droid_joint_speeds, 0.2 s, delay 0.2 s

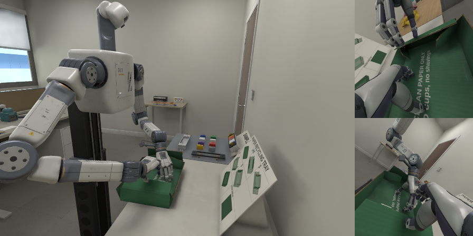R joints -4 53 -45 114 107 -31 -86, 287 -89 108, 7 48 -88, 14 87 48, 60, tips 14 9 124, 21 84 126, 4 84 125, -12 85 122, -26 84 111. L joints -8 25 -44 110 19 -50 -12, 301 28 16, 0 0 -100, -55 84 0, 83, tips 15 1 125, 21 -96 125, 4 -99 124, -13 -97 122, -28 -96 107. Torso joints 864. Base. Camera 558 -808 588, -20 94 -26, 98 21 3

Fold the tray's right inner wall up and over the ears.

[-0.12, 0.06, 0.17, -0.08, 0.22, -0.13, -0.24, 0.42, 0.007, 0.004, 0.005, 0.000, 0.000, 0.000, 0.000, 0.000, 0.000, 0.000, 0.000, 0.000, 0.000, 0.000, 0.000, 0.00, 0.00, 0.00, 0.00, 0.00, 0.00, 0.00, 0.14, 0.000, 0.000, 0.000, 0.000, 0.000, 0.000, 0.000, 0.000, 0.000, 0.000, 0.000, 0.000, 0.000, 0.000, 0.000, 0.000, 0.000, 0.000, 0.00]
